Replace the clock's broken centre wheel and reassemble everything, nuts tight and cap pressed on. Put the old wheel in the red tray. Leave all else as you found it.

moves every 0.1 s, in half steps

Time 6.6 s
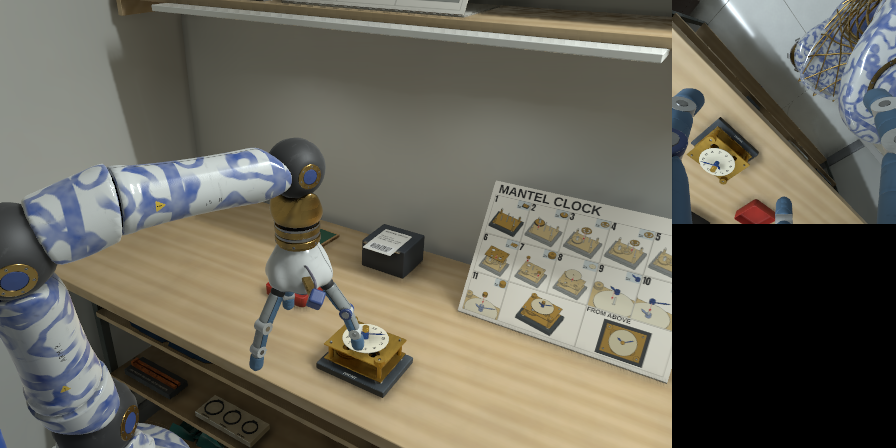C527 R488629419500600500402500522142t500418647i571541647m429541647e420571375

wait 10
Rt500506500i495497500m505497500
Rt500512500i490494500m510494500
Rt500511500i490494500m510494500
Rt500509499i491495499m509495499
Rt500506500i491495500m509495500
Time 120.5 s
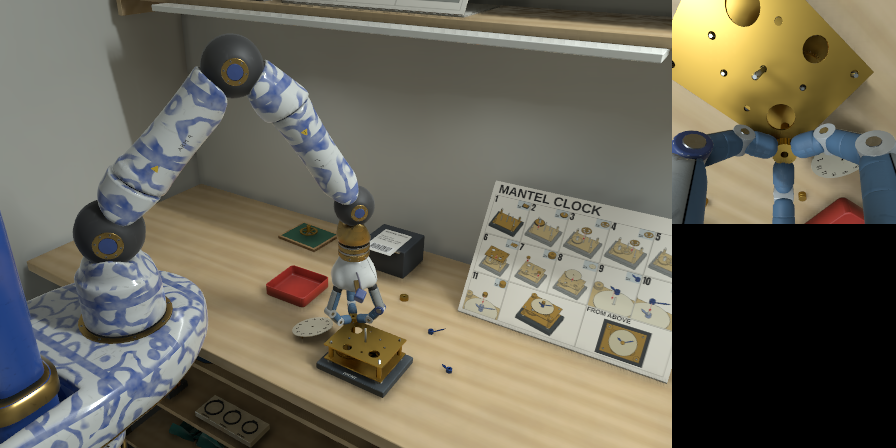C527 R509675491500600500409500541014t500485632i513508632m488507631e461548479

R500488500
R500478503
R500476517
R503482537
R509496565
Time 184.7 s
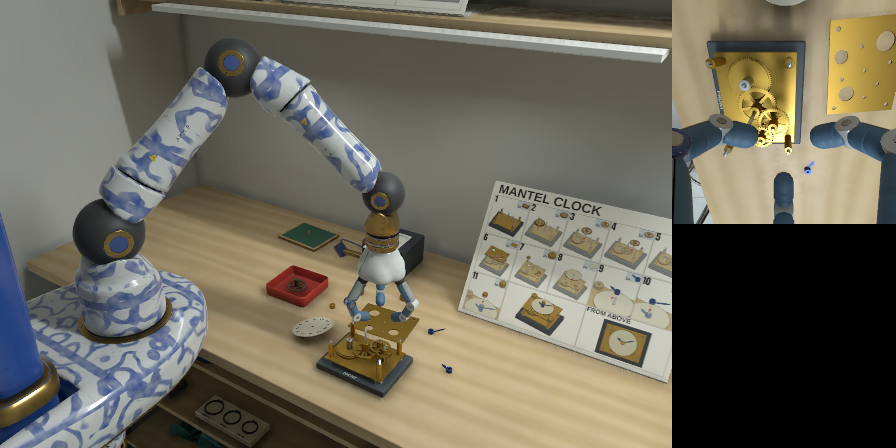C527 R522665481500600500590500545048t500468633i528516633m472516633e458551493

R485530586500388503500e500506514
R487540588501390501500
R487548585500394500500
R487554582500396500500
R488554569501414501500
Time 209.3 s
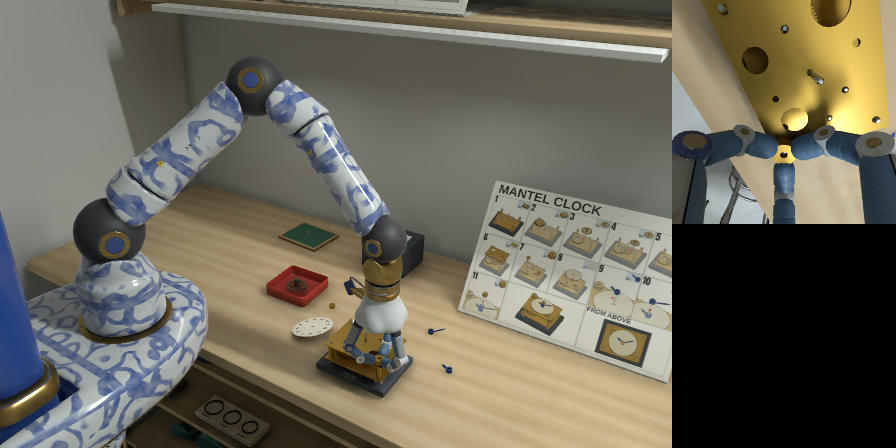C527 R521676460500600500600500501014t500485631i512508631m487508631e468557488

R499498501500616500500
R497498500500616500500t500509494i489491491m514492489
R497498500500616500500
R499498501499616499500e500526540
R499498501499618499500
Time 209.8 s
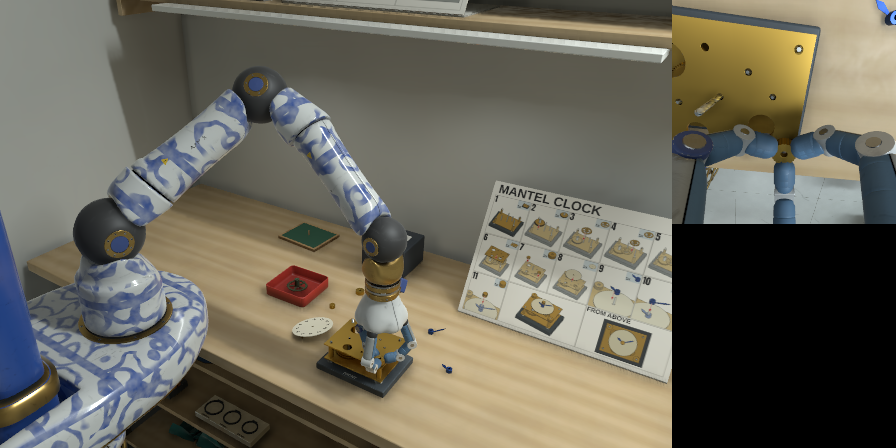C527 R521676460500600500546500411014t500485632i512508631m487508632e468564498

R499498501500616500500t500508494i490492491m512492490
R499498501500616500500e500528534
R499498501500614500500i490492492
R499498501499618499500m512492491
R499498501499618499500e499530530
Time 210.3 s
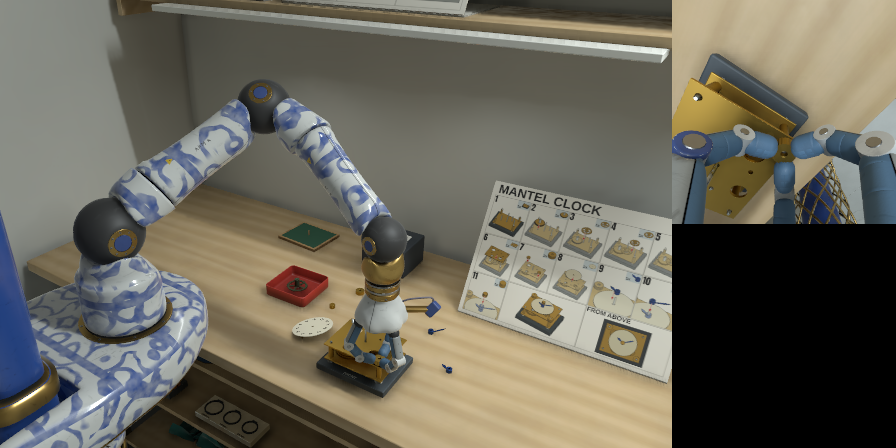C527 R521676460500600500443500418014t500485632i513508631m488508632e468571506

R499498501500618500500
R499498501500616500500
R499498501500616500500e499528524
R499500501499618499500
R499500501499610499500
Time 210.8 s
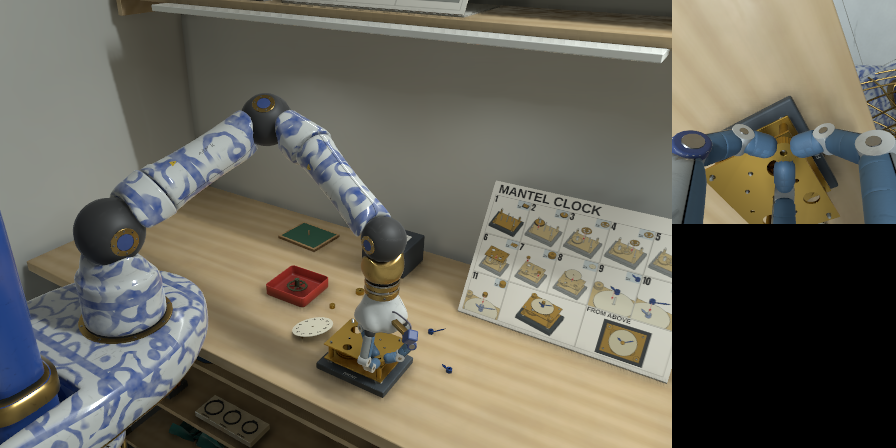C527 R520676460500600500400500503014t500485632i514507631m488507632e468579513

R500498500500568500500m510493491
hold
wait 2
R500498500500500500500
Rt500507496i491495494m508494494
R500498500500498500500t500502499i497498498m503498498
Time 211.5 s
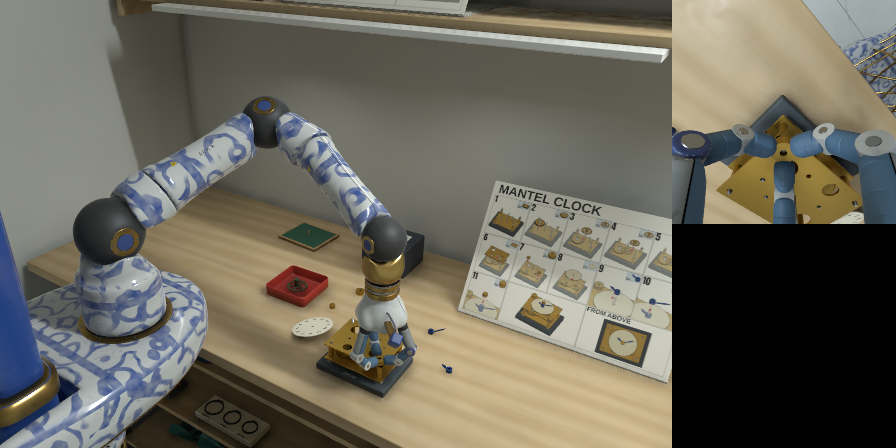C527 R520676460500600500405500532014t500484632i513507631m488507632e468580513

R500498500500496500500t500499500i501500500m499500500
R500500500500492500500t500499500i501501500m499501500
R499500499500480500500t500498500i502501500m498501500e499500501
R499500499500442500500t500498500
R499500501500404500500t500497500i502501500m498501500
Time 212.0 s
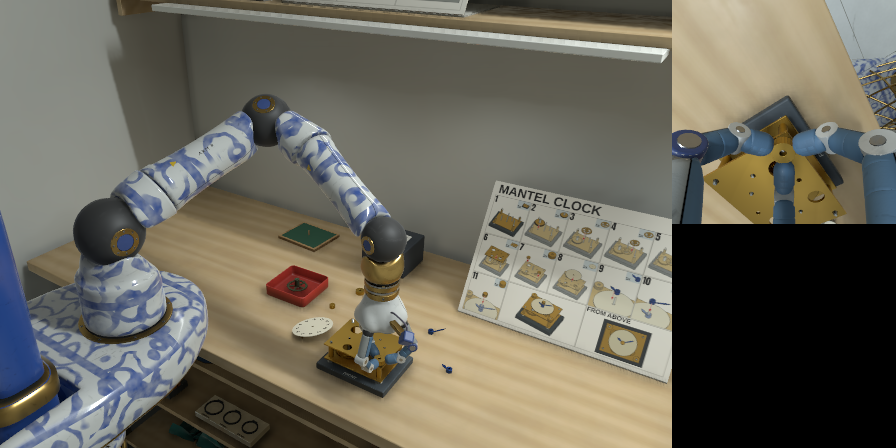C527 R520676460500600500400500501019t500481632i516508632m486508632e468579513

R500498500500388500500m498501500e498476484
R500498500500384500500i501501500m498502500
R500500500499382501500i501501500m498501500
R500500500500384500500e500474477
R500498500501384501500
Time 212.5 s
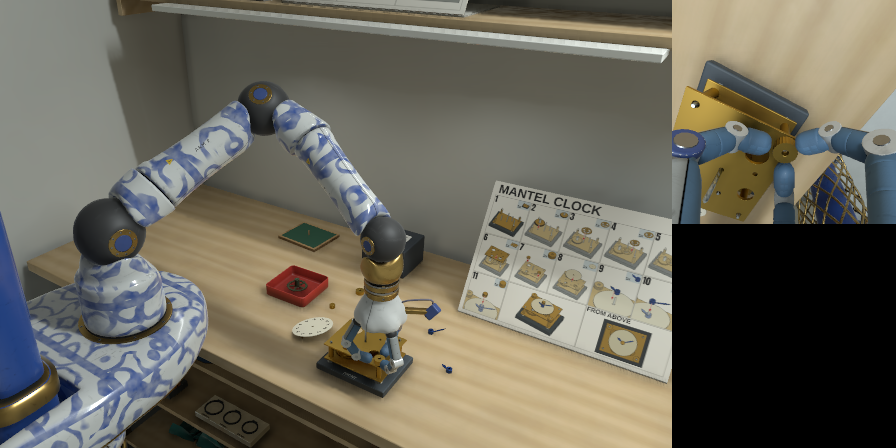C527 R520676460500600500444500417024t500480632i517509632m483510632e468572507

R500498500499384501500m499500500
R501500499500384500500
R500500500500382500500e501474470
R499498499500384500500i500501500
R500498500499386501500
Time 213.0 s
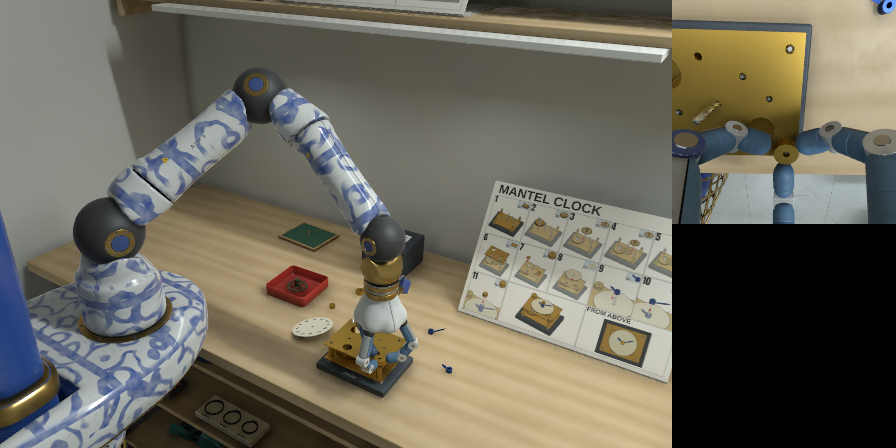C527 R520676460500600500557500418024t500479632i517510632m482510632e468564499

R501500499499384501500
R500500500501384501500
R500498500501382501500e498480465
R500498500500384500500
R500500500499384501500
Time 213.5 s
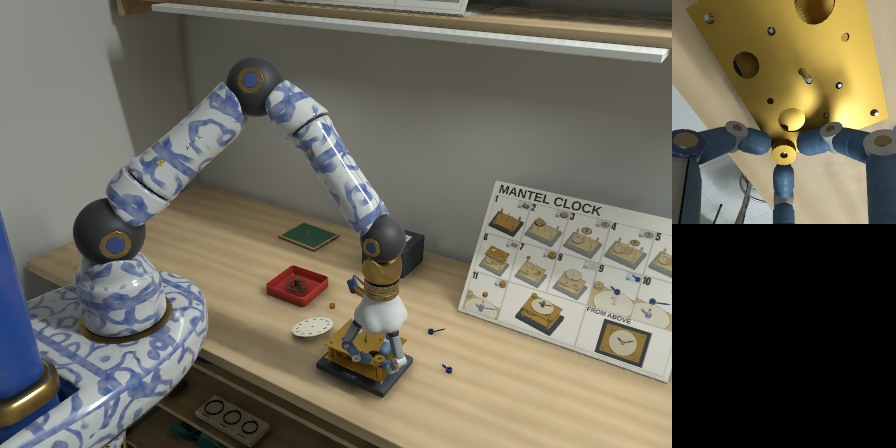C527 R520676460500600500599500513025t500479632i517510632m482510632e468558489

R500500500499386501500
R500500500500384500500
R500500500501384501500
R500498500500382503500e500488466
R500498500499382501500
